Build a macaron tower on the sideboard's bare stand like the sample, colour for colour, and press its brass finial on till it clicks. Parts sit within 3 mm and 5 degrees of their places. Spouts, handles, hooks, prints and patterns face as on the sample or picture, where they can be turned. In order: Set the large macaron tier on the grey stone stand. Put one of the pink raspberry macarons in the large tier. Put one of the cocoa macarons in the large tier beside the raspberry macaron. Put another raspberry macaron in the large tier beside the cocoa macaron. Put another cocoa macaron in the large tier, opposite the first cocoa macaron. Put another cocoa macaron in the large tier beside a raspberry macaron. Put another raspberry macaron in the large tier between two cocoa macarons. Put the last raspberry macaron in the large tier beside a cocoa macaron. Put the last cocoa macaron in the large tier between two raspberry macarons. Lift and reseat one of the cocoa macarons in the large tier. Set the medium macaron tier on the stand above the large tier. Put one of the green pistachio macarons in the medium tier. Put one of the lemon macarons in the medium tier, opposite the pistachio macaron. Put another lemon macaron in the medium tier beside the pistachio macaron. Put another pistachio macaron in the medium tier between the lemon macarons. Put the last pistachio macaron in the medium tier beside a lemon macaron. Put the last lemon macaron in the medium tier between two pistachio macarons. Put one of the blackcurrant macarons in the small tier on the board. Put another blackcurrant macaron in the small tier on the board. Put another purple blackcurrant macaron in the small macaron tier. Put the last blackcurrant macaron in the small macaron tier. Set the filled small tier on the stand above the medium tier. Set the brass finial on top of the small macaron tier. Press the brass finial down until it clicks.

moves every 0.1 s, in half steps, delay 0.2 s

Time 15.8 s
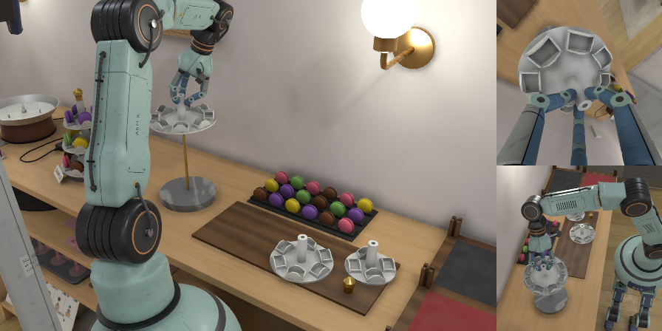C528 R454621571462592510412460526018t500487646i516509647m483509647e444551485

R500548500t500502499m511499496
R499556498503500501500
R500556500
R500552500502500504500
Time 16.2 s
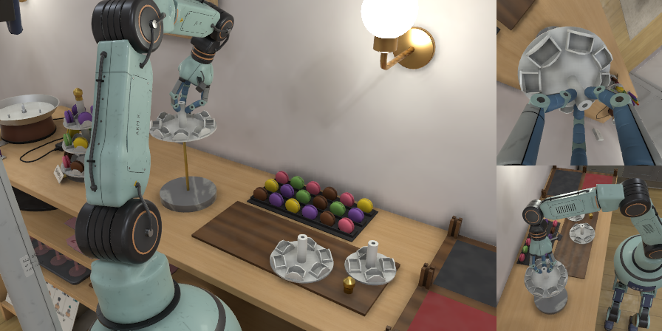C528 R454628571462592510412460527018t500487646i516509647m483509647e444552486

R500550500501500506500
R500550500502500505500
R500550500502500505500
R500550500
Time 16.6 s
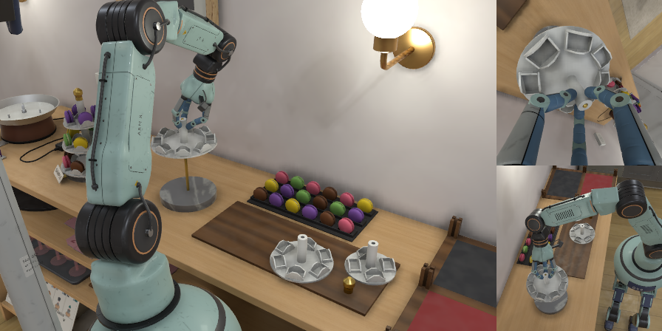C528 R454640571459590511413457526018t500487646i516509647m483510647e445554489

R500552500502500504500
R501556502
R500562500m510498496
R500566500
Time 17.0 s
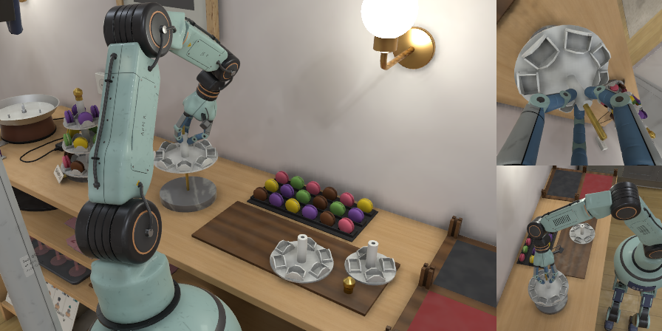C528 R454651571456589513415454525018t500487646i516509647m483510647e447556493

R500566500
R501564502
R501556502
R500542500
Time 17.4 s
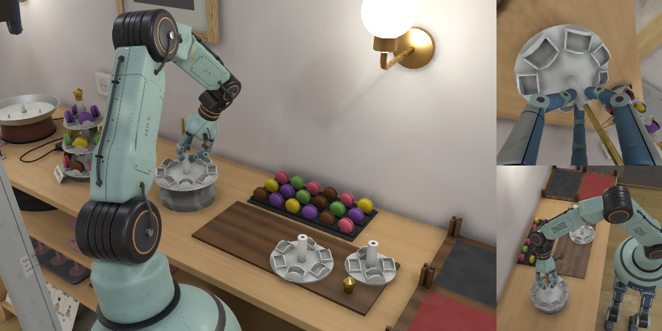C528 R454666571456589513415454525018t500487646i516509647m483510647e449561499

R500528500
R500516500
R500510500
R500506500
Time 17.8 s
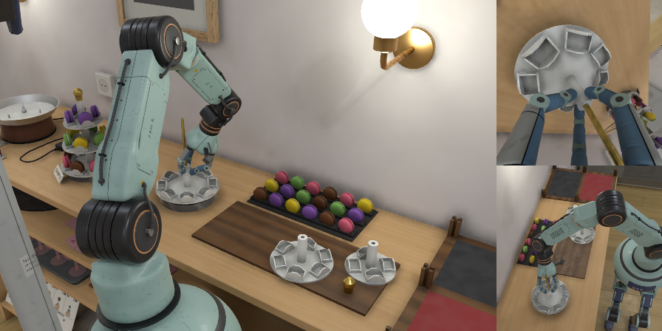C528 R454675571456589513415454525018t500487646i516509647m483510647e451564503

hold
hold
hold
Rt500501500i494499498m505499498
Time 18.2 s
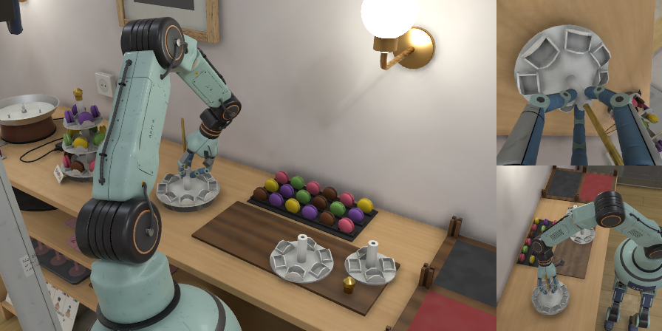C528 R454677571456589513415454525018t500487646i516509647m483510647e451565504

Rt500501500i499500500m501500500
Rt500498500i502501500m498501500
Rt500496500i504502500m497502500
Rt500486500i508505499m491506499
Ri508505499
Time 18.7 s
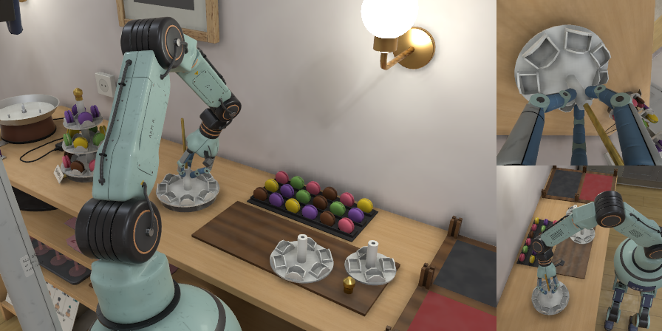C528 R454677571456589513415454525022t500485646i518510647m481511647e451565504

Ri504503499m497502500
Ri501501500
R500492500
R500480500
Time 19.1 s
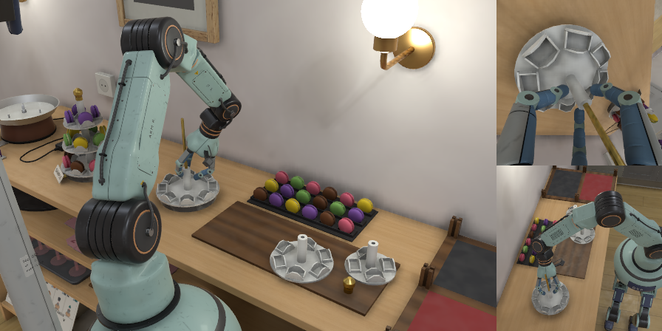C528 R454677571456589513415454525040t500473646i525514646m475515647e451565504

R503472501
R509472500498500496500
R528480503499498492500
R552492509499496487500
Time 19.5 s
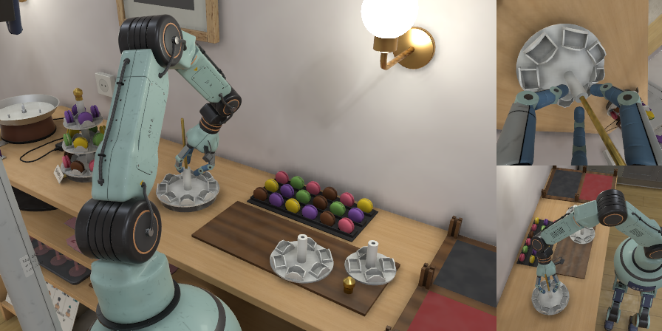C528 R454673571456589513415454525039t500473646i524514647m476514647e451563502

R577502516499494483500
R595506525501494478500
R602508526500494476500
R604510526499492474500
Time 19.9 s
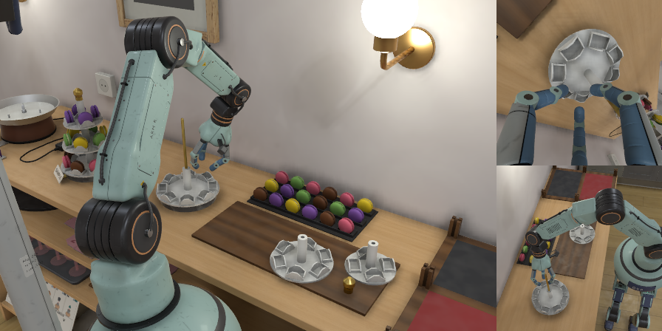C528 R468671574465593511409464522039t500473646i524514647m476514647e454564503

R604512526501492473500
R605516527501494473500
R604518526501494473500
R604520526502492475500
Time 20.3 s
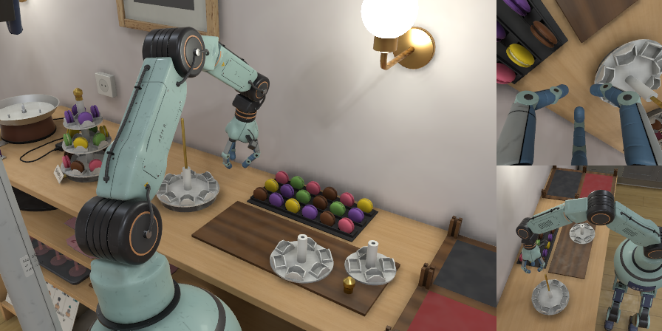C528 R491674580483598510403481517039t500473646i524514647m476514647e461571507

R599522525502494475500
R591524522503494477500
R573520520503494481500
R548512514502496486500
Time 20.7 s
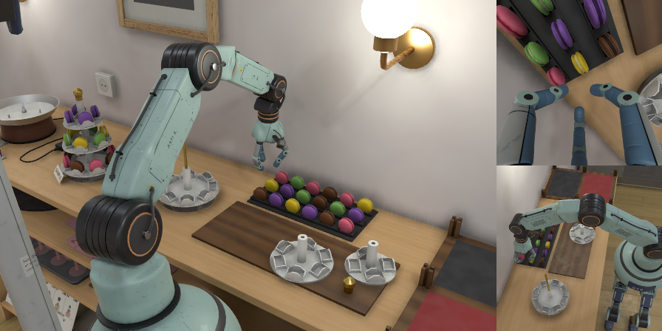C528 R513678585500600510401499512039t500473646i524514647m476514647e469579512

R527506507
hold
R502502499
hold
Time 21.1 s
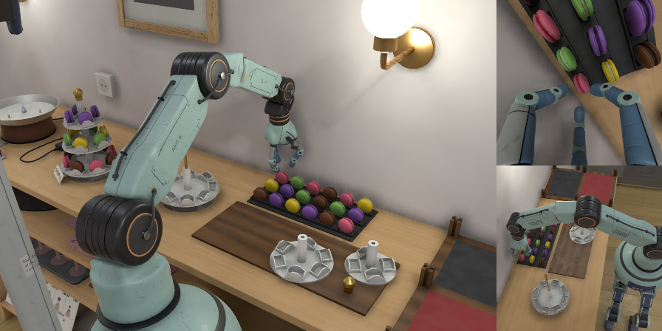C528 R523681588507599511401506509039t500473646i524514647m476514647e473585514

hold
hold
hold
R498500501
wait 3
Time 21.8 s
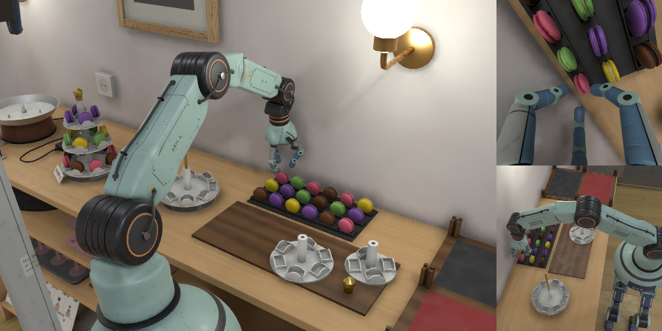C528 R523681588508599511401506509039t500473646i524514647m476514647e473585514

R500508500t500501500i499500500
R500516500500498500500
R500526500
R501532502
R500528500
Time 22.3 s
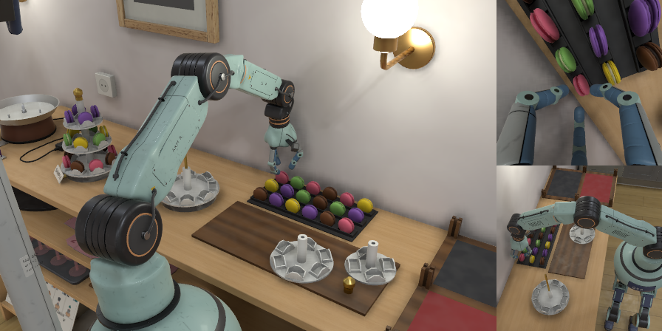C528 R523683588507599511401506509038t500473646i523514647m476514647e473586514

R500520500
R500510500
hold
hold
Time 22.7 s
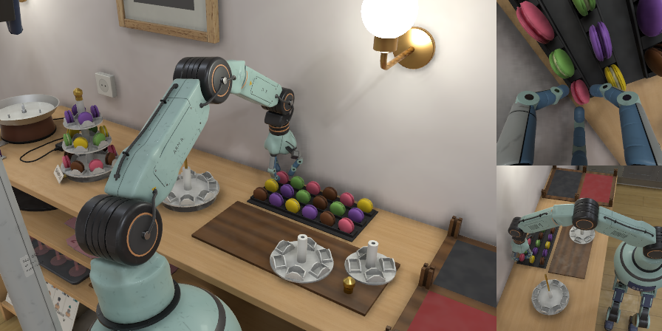C528 R523689588507599511401506508038t500473646i523514647m476514647e474588516

Rt500504500i496497500m505497500
hold
Rt500505500i495497500m505497500
Rt500504500i495497500m505497500
Rt500504500i495497500m505497500
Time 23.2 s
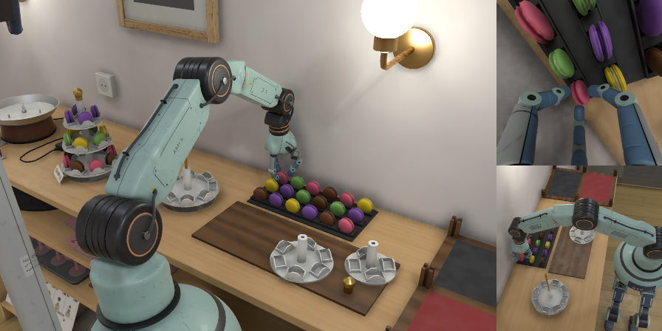C528 R523689588507599511401506509030t500477646i520511647m480512647e474588516

Rt500505500i495497500m505497500
Rt500501500i498499499m502499499
Rt500503498i495497497m505497497
R502500499
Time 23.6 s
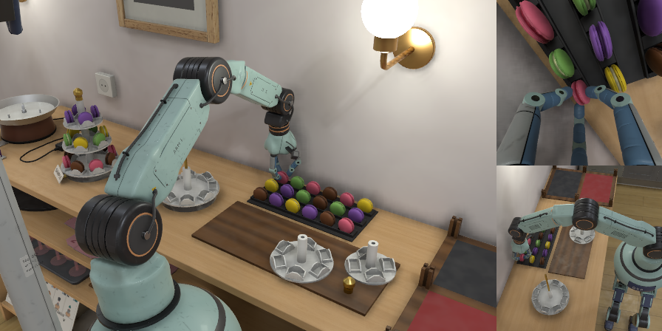C528 R523688588507599511401506509023t500480647i517509648m483510648e474588516

R502488499
R500476500m504498498
R494474501500512500500
R489476500500524500500
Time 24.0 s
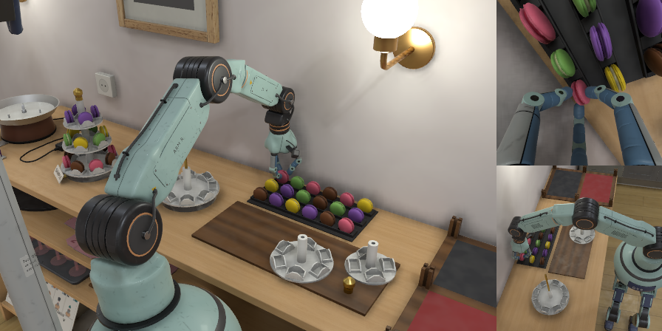C528 R523687588507599511401506509022t500480646i517509647m484509647e474588515

R480482500500532500500
R472486502500536500500
R467490504498536501500
R464492503498536501500
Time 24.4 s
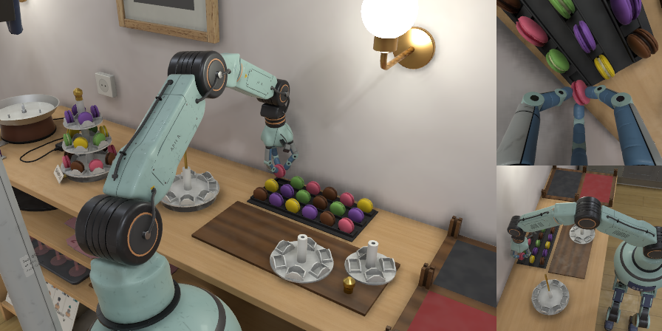C528 R520682588510599510404506527022t500480646i517509647m483509647e471585515

R464492503500538500500
R461490502500538500500
R461490502500538500500
R461492502500536500500
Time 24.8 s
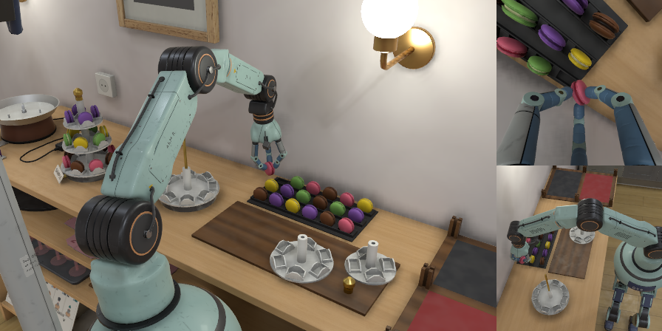C528 R512680588512599506416507553022t500480646i517509647m483509647e466582515

R460492503499536503500
R460492503499538503500
R462492504500538500500
R460492503500538500500
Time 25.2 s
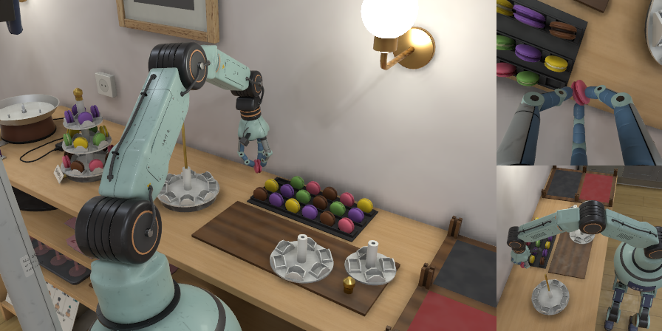C528 R503678589512599503433506574022t500480646i517509647m483509647e461580515

R458492504500536500500
R460492503500536500500
R460492503501538502500
R461492502501538502500
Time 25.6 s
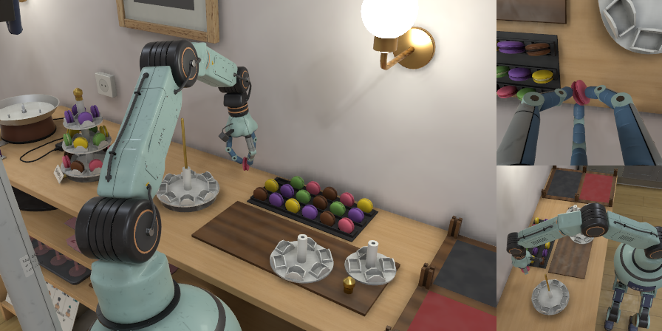C528 R495676589513599499457507590022t500480646i517509647m483509647e457579516

R460492503500536500500
R460492503500536500500
R460492503499536503500
R461492502501538502500m505499498
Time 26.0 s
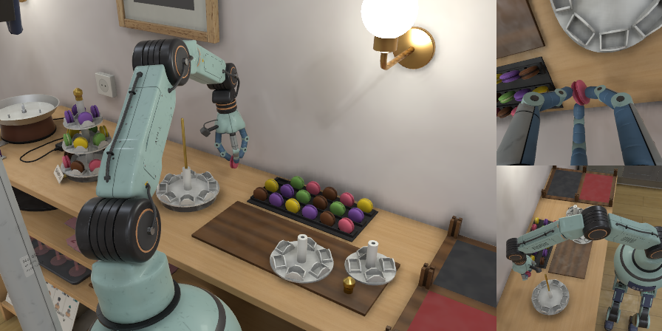C528 R485675589512599495487506599022t500480646i517509647m483509647e451579516

R461494502500538500500
R461494502500536500500
R461496500499536503500
R459496501501538502500
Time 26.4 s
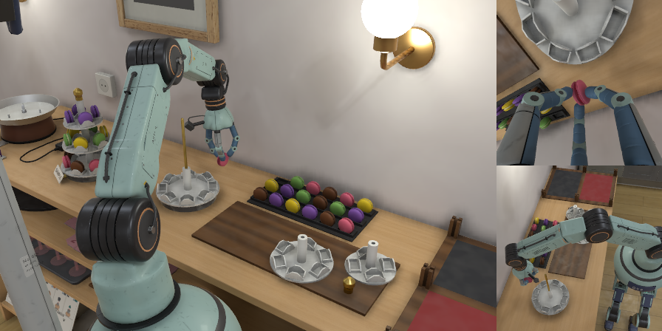C528 R476673590510599492516506599022t500480646i517509647m484510647e448579517

R460496503500538500500
R459496501500536500500
R461500500501536502500
R461500500501538502500
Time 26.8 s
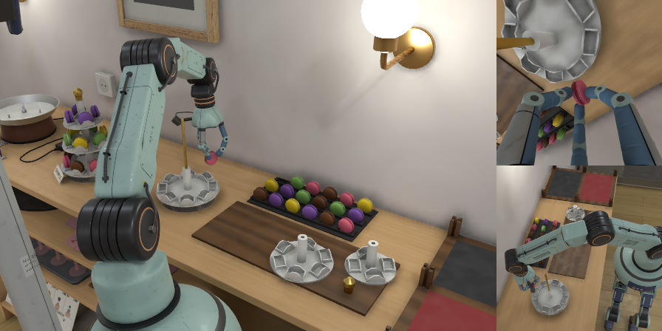C528 R468672590507599490539506592022t500480646i517509647m484510647e445579517

R461500500500538500500
R459500501500538500500
R461502500501536502500
R461504500501536502500
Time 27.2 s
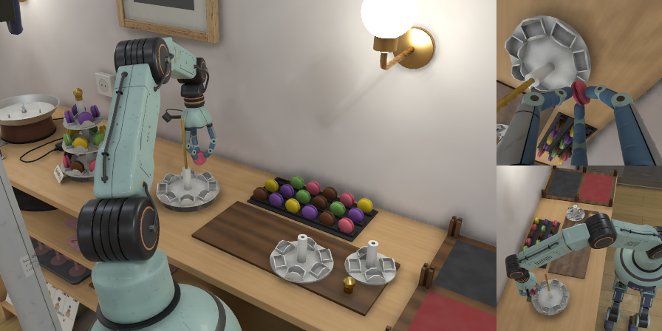C528 R459672590504599488564506577022t500480646i517509647m484510647e442578517

R467504500500530500500
R478502499500522500500
R487500501
hold
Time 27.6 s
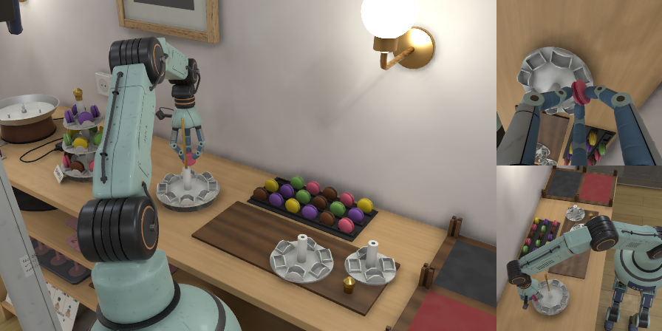C528 R452673590501599488580506559022t500480646i517509647m484510647e439578517

R500500500500500500500
hold
R502502499
R502510499500502500500m503498499
R502520499
R502530499500502500500
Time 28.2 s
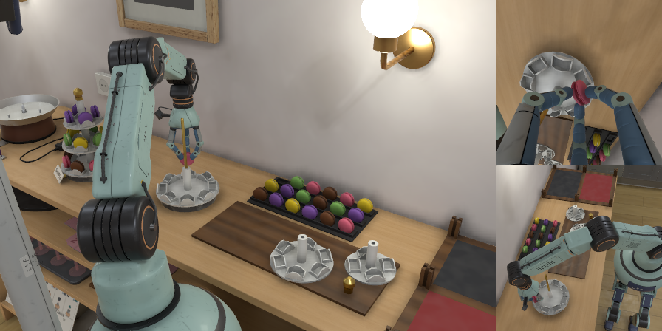C528 R451673590501599488582506557022t500480646i517509647m484510647e439578517

R502538499
R500534500
R500526500
R500512500
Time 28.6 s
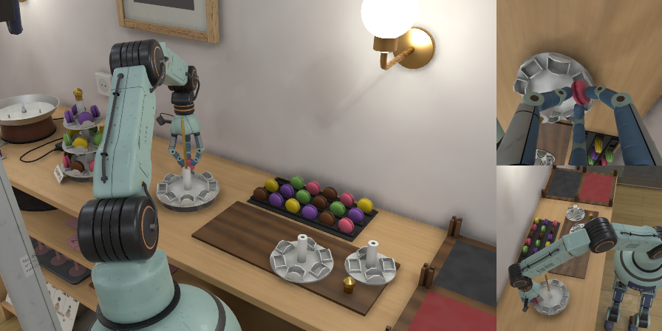C528 R451679590501599488583506555023t500480646i517509647m483509647e439580519

R500504500
hold
hold
Rt500502500i496498499m503499499
Rt500501500i499499500m501500500
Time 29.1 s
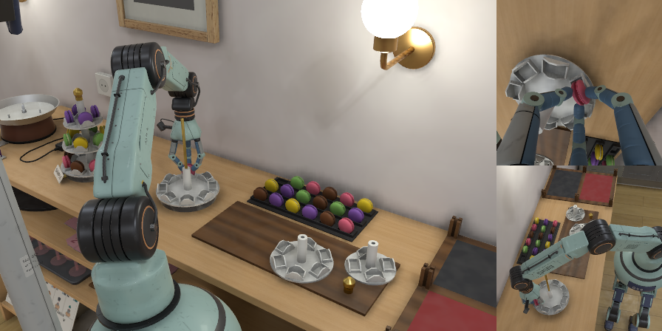C528 R451683590501599488583506555023t500480646i517509647m483509647e439582520

Rt500499500i501501500m499501500
Rt500497500i503502500m497502500
hold
Rm498501500
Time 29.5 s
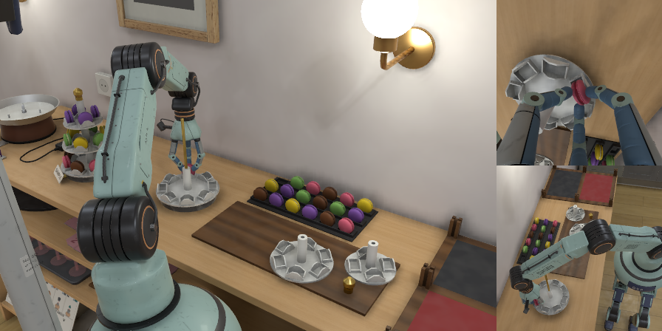C528 R451683590501599488583506555025t500479646i518510647m482510647e439582520

Rm498501500
hold
R500498500
R500488500
R502476499
R507474497500504500500t500499500
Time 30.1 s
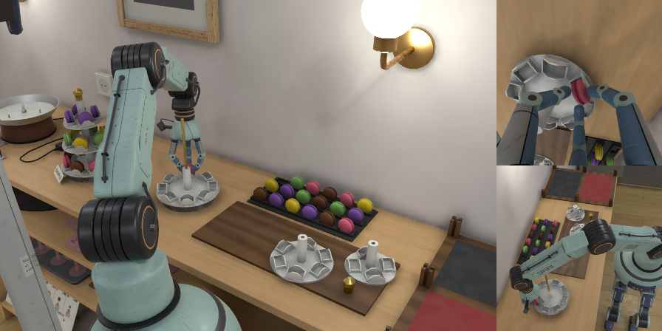C528 R451682590501599488583506555030t500477647i520511647m479512647e439582520

R517478494500508500500
R542490486500512500500
R566498477503516501500
R585500470504518500500
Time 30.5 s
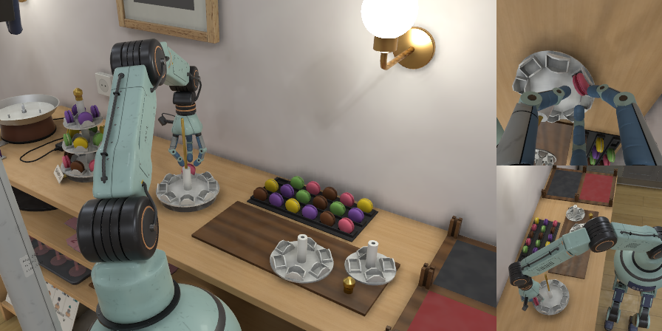C528 R453677589500599488585506553031t500476647i520511647m479512647e440579518

R596500465504520498500
R599500462502522499500
R596500461502522499500
R596500459504520498500
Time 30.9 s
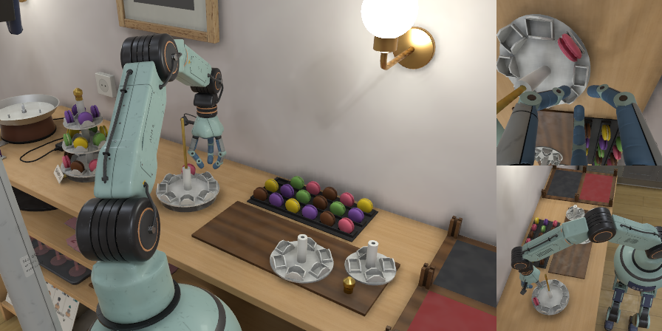C528 R470677583499600491591505541031t500476647i520511647m479512647e448576515

R597502458504520498500
R596502459504520498500
R597502458504520498500
R597502458503520497500
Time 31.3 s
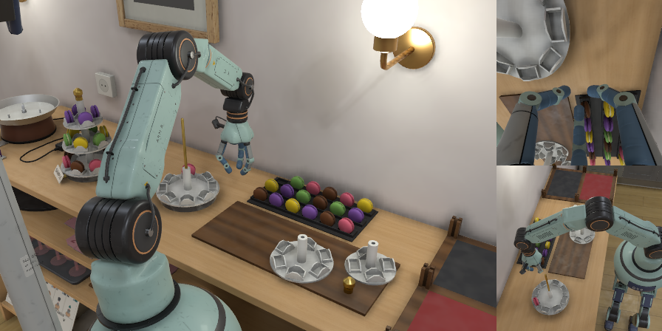C528 R492677574498600493596504526031t500476647i520511647m479512647e458573510

R597502458501520497500
R597502458502522499500
R597504458504522498500
R597506458503520497500
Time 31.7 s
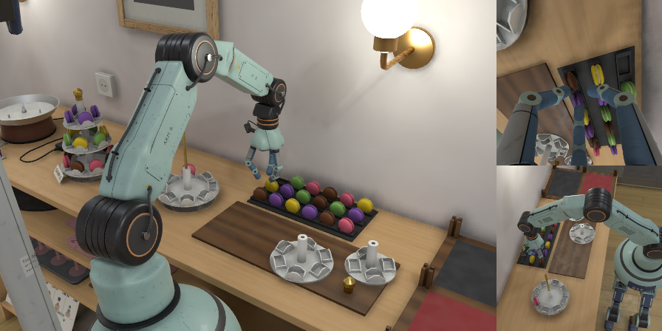C528 R513678565498600496599503511031t500476647i520511647m479512647e469573507

R595508457503520497500
R588510461503520497500
R578512465501518497500
R556508477501512497500
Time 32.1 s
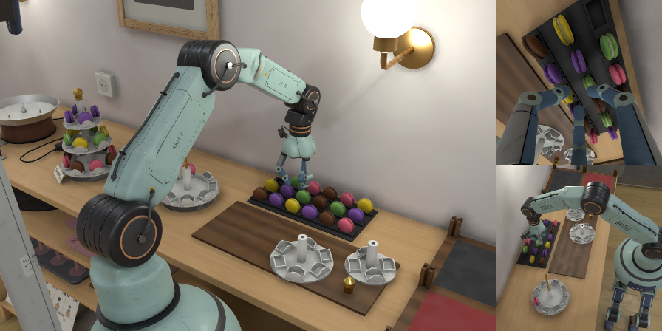C528 R534679557498600499600502495031t500476647i520511647m479512647e480576503

R533506485501506497500
R515502493
R504502498500502500500
hold
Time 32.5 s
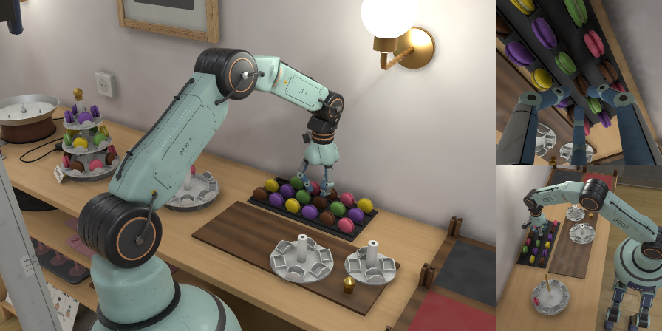C528 R547681551499600500599501485031t500476647i520511647m479512647e488580501

hold
R498506501t500497500i503502500m498502500
R498514501
R498524501
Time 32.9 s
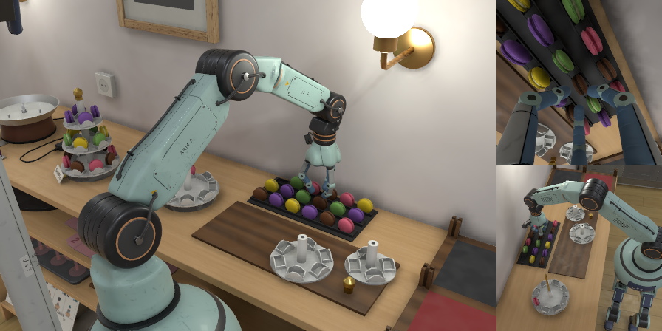C528 R548681551499600500599501485031t500476647i520511647m479512647e488580500

R500532500
R500528500
R500520500
hold
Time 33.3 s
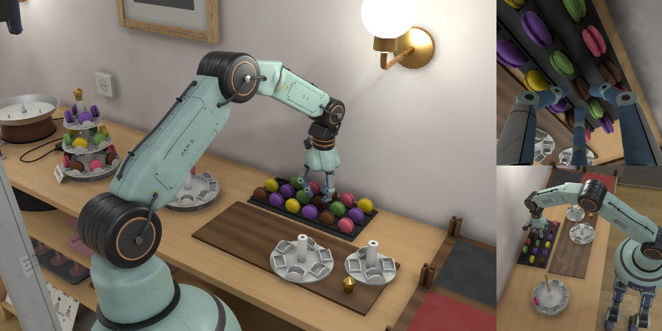C528 R547686551499600500599501485037t500473647i523513647m477514647e489582502

R500502500
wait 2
Rt500505500i495497500m505497500
hold
Rt500505500i495497499m505497499
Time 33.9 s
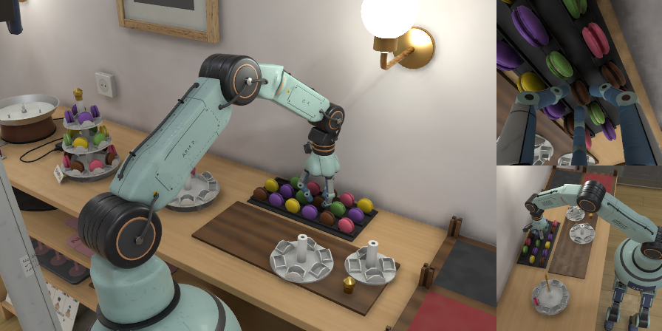C528 R547689551499600500599501485037t500473647i523513647m477514647e489583502

Rt500505500i494497499m505496499
Rt500505500i495497500m505497500
Rt500503500i499500500m502499500
Rt500503499i496498498m504498498
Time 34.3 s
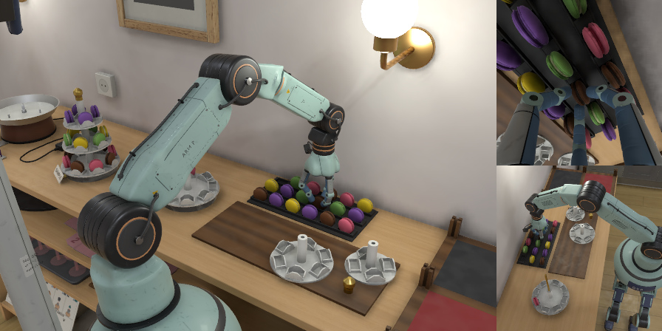C528 R547689551499600500599501485025t500479647i518510647m482511647e489583502

Rt500502498i495497497
R500494500
R500480500
R493460503500494500500t500503499i496498498
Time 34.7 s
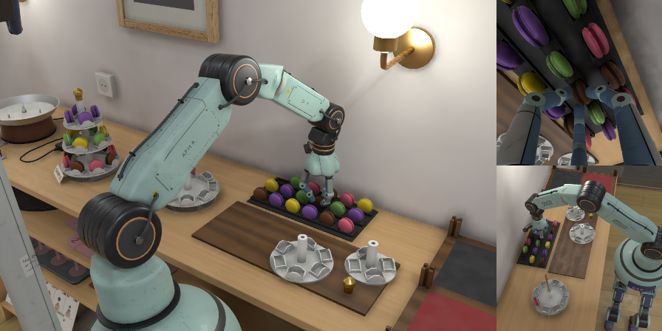C528 R547689551499600500599501485023t500480647i517510647m483510647e489583502

R478440505500482500500
R458436514500472500500
R434448528498466501500
R414466539498464501500
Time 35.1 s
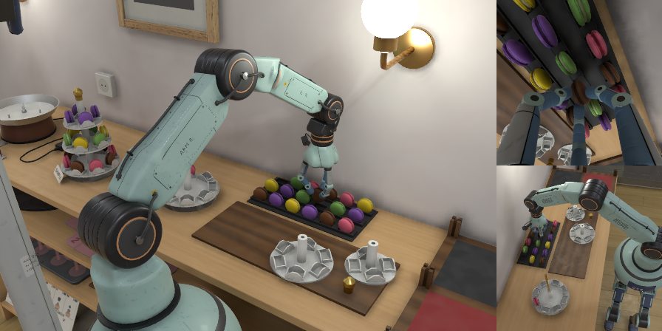C528 R545680552500600500600501491023t500480646i517510646m483509647e486579501

R406482545498464501500
R403490548498462501500
R400492551498462501500
R400492551498462501500
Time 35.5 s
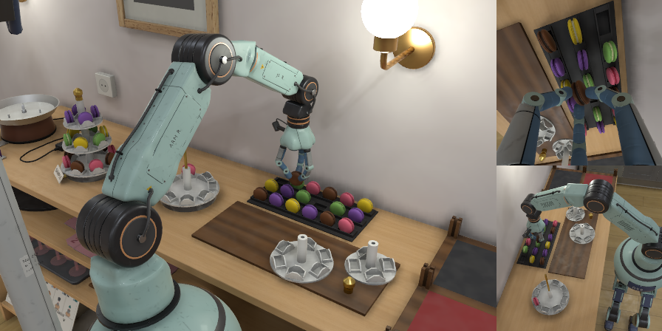C528 R528672559500600499599500517023t500480646i517510646m483509647e475572502

R400494550499462503500
R401494549501464502500
R402494551500464500500
R403494552498464501500
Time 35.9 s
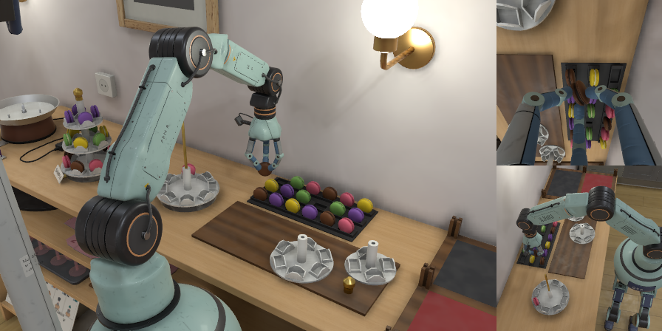C528 R506670570500600498589501545023t500480646i517510646m483509647e464570505

R402494555498464501500
R403494552501464502500
R400494550501462502500i497497498m505499498
R401492543500462500500
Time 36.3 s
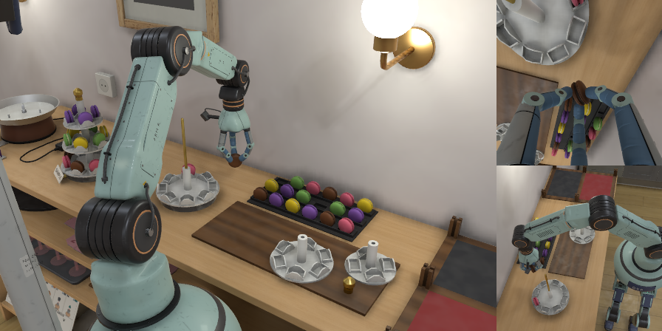C528 R482669582501600497572502570023t500480646i517510646m483509647e451572511

R402490535500462500500
R402492520500462500500
R404500502498464501500
R411512483498464501500
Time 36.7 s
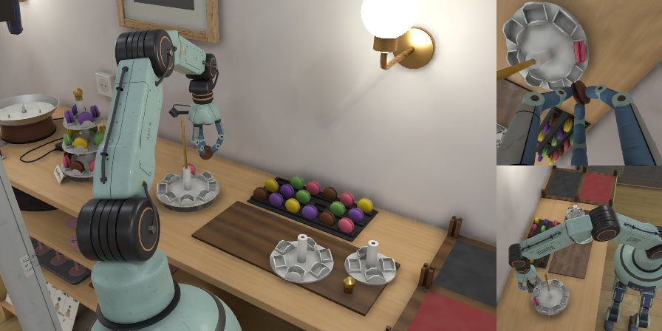C528 R461667591502600497549501587023t500480646i518509646m484510646e441573513

R422524467500466500500
R440526464500472500500
R464522473498482501500
R481514487498490501500
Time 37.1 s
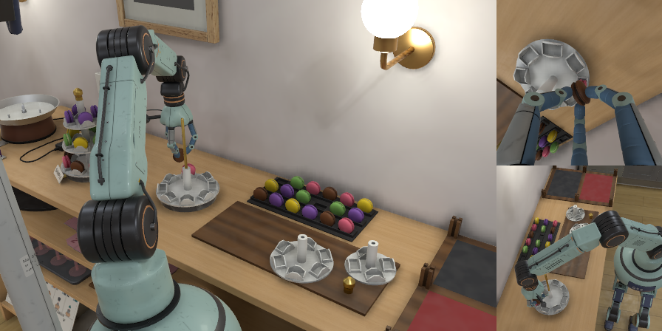C528 R444670587503600497527502596023t500480646i518509646m484510646e434570510

R494506496501496502500i495499499m503498499
hold
hold
hold
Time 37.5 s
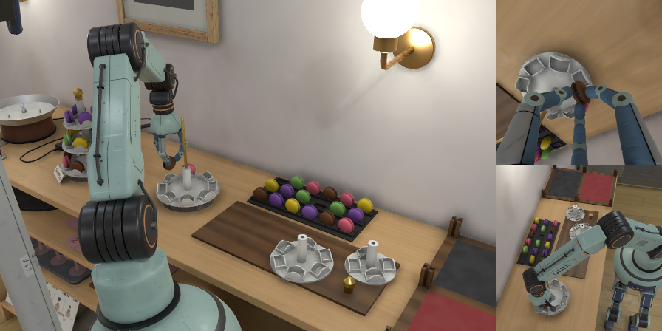C528 R439673583503600497517502598023t500480646i518509646m484510646e431569509

R500510500
R502520499501502502500
R503530501
R501536502
